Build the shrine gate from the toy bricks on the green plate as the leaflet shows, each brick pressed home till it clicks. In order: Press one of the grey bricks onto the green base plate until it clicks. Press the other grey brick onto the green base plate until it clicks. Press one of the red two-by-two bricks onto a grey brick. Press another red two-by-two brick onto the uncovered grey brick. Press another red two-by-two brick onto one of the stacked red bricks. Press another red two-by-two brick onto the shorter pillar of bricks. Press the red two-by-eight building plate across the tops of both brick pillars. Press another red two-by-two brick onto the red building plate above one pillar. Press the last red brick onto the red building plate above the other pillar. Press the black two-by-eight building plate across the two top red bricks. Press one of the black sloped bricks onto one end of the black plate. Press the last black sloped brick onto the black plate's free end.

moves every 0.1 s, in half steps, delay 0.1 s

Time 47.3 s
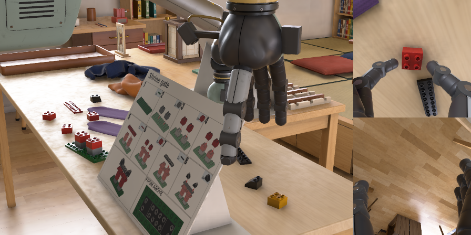C518 R522553402500600500542500591126t500425645i523574647m500574647r477574647e463444371 L533628607500600500599500488039t500530645i523399631m500474646r477398629e471517594

Lt500490498i500501501m500512497r500504503
Lt500499500i500498498m500498500r500501500
Lr500498498
Lt500499500m500502500r500495496
Lt500490497i500501500m500517495r500498498
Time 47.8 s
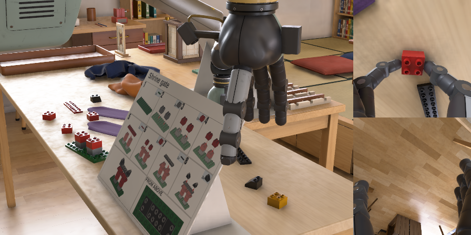C518 R522553402500600500542500591126t500425645i523574647m500574647r477574647e463444371 L533630607500600500599500488031t500526644i523400631m500477646r477402633e471518592

Lt500482494i500503503m500528489r500503502
Lt500480492i500506505m500529487r500506505
Lt500479493i500506504r500506505
Li500506504r500506505
Lt500480493i500505503r500507505
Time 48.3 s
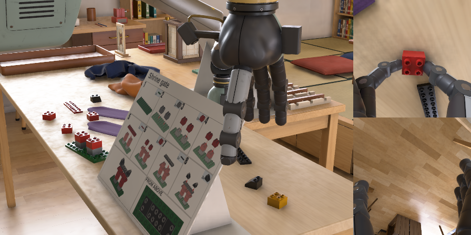C518 R522553402500600500542500591126t500425645i523574647m500574647r477574647e463444371 L533630607500600500599500488025t500524644i523406636m500480645r477404635e471518592

Li500507504
hold
Li500507504m500529487r500503502
L493490500i500507504r500504502
L488480500
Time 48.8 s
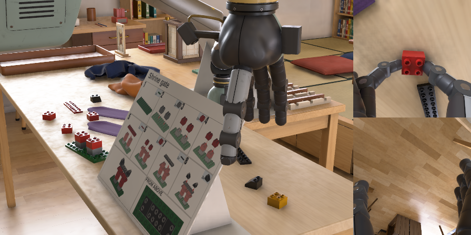C518 R522553402500600500542500591126t500425645i523574647m500574647r477574647e463444371 L533630607500600500599500488025t500523644i523415642m500480645r477411640e471518592

L478474498500496500500
L463474495500490500500i500502501r500504502
L439474494500486500500e452468567
L418476490500482500500r500504502
L403478488500480500500
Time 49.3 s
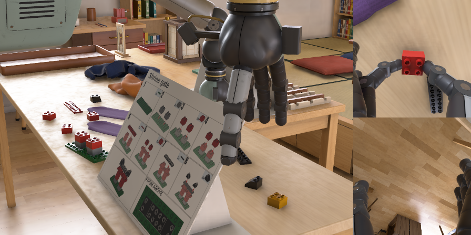C518 R522553402500600500542500591126t500425645i523574647m500574647r477574647e463444371 L525625606500600500600500494025t500523644i523420645m500480645r477417643e463511605

L397482486498478499500i500501500r500503501
L393484486497478501500
L391486485499480502500i500501500r500503501
L388486485499478502500
L393484486499478502500e420488536
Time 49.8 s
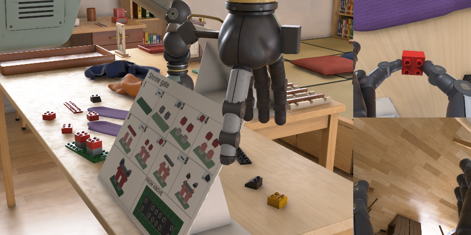C518 R522552402500600500542500591126t500425645i523574647m500574647r477574647e463444371 L497620602500600501599500514025t500523644i523422645m500480645r477421645e439507623

L393484486499478502500e421488530
L393486486500478500500e417492525
L391488485500478500500e412492522
L391488485499480502500
L390490486499480502500
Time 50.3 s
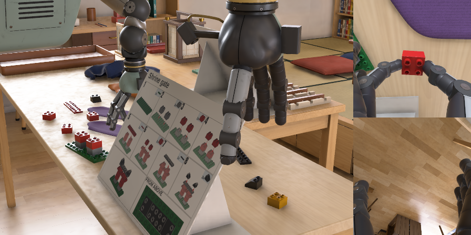C518 R522552402500600500542500591126t500425645i523574647m500574647r477574647e463444371 L468616597501600501594499535025t500523644i523422645m500480645r477422645e416505631

L393494486500478500500
L399498487500478500500
L408500488499480502500
L428504490499480502500
L452506493499482502500
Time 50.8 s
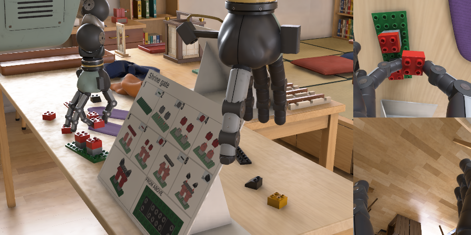C518 R522552402500600500542500591126t500425645i523574647m500574647r477574647e463444371 L440615593500600501585500553025t500523644i523422645m500480645r477422645e390504632

L472506496500486500500
L481506497500490500500
L489506498
L496506500
hold
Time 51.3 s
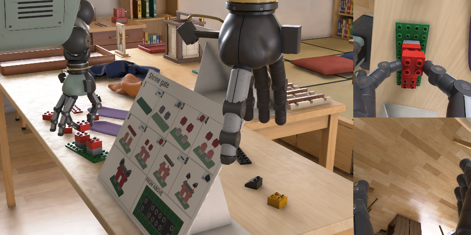C518 R522552402500600500542500591126t500425645i523574647m500574647r477574647e463444371 L432617592500600500578500563025t500523644i523422645m500480645r477422645e383504630

hold
hold
L495502497
L494506494498500499500
L496506495
L498504499
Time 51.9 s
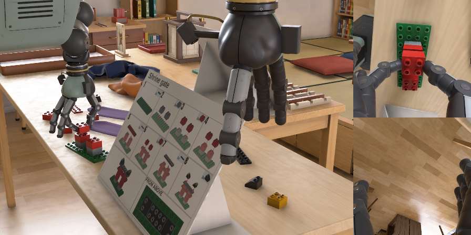C518 R522552402500600500542500591126t500425645i523574647m500574647r477574647e463444371 L432618591500600500578500562025t500523644i523422645m500480645r477422645e383504630

hold
L498502499
L498506499
L498510499
L497512501
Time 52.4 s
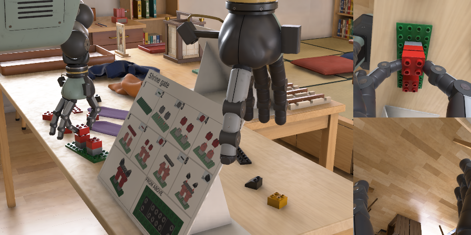C518 R522552402500600500542500591126t500425645i523574647m500574647r477574647e463444371 L432619591500600499578500562025t500523644i523422645m500480645r477422645e383505630

L497514501
L497512501
hold
hold
L497504501500500500500t500490497m500515495
L496498500t500500501m500501500
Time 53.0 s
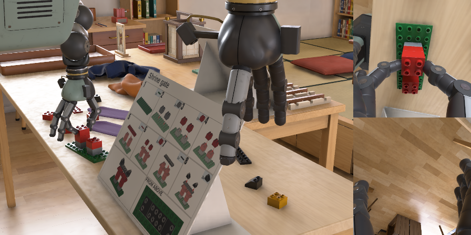C518 R522553402501600500542500591126t500425645i523574647m500574647r477574647e463444371 L432620591500600500578500562025t500523644i523422645m500480645r477422645e384505630

L497496501t500501500m500499500
hold
L498498499t500500499
Lt500501500m500500499
Lt500505500i500498499m500496500r500498499
Lt500508500i500488493m500492500r500488494
